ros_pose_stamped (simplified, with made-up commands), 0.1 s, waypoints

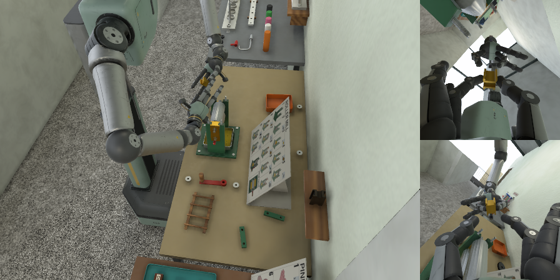R 329 -60 328, 0 100 0, 71 0 70, 40, tips 0 -30 145, 23 103 129, 0 28 147, -23 102 129. L 341 34 319, -11 -99 10, 71 -1 71, 19, tips 0 19 144, 23 -80 145, 0 -18 145, -23 -77 145. Base. Camera 565 -1043 1277, -13 61 -78, 99 16 -5
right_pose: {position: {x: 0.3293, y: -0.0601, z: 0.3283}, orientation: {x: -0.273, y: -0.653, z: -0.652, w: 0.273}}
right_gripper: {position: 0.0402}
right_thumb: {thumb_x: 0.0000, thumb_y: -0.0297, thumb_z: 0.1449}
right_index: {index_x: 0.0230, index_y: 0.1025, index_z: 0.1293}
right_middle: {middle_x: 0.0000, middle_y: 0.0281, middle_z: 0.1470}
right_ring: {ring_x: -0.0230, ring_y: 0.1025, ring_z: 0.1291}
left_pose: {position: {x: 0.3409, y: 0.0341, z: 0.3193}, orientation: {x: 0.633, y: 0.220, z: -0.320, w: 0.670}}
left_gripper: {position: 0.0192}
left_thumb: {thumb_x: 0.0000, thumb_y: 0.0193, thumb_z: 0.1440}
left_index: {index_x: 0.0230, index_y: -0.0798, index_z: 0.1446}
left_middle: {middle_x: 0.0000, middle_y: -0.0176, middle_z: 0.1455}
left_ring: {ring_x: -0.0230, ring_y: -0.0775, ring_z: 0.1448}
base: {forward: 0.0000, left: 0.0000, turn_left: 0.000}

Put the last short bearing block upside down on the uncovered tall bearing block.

right_pose: {position: {x: 0.3280, y: -0.0518, z: 0.3282}, orientation: {x: -0.271, y: -0.660, z: -0.648, w: 0.266}}
right_gripper: {position: 0.0399}
right_thumb: {thumb_x: 0.0000, thumb_y: -0.0295, thumb_z: 0.1447}
right_index: {index_x: 0.0230, index_y: 0.1022, index_z: 0.1286}
right_middle: {middle_x: 0.0000, middle_y: 0.0283, middle_z: 0.1471}
right_ring: {ring_x: -0.0230, ring_y: 0.1023, ring_z: 0.1295}
left_pose: {position: {x: 0.3409, y: 0.0259, z: 0.3207}, orientation: {x: 0.633, y: 0.224, z: -0.321, w: 0.668}}
left_gripper: {position: 0.0044}
left_thumb: {thumb_x: 0.0000, thumb_y: 0.0040, thumb_z: 0.1379}
left_index: {index_x: 0.0230, index_y: -0.0803, index_z: 0.1443}
left_middle: {middle_x: 0.0000, middle_y: 0.0054, middle_z: 0.1356}
left_ring: {ring_x: -0.0230, ring_y: -0.0776, ring_z: 0.1448}
base: {forward: -0.0010, left: 0.0006, turn_left: 0.000}
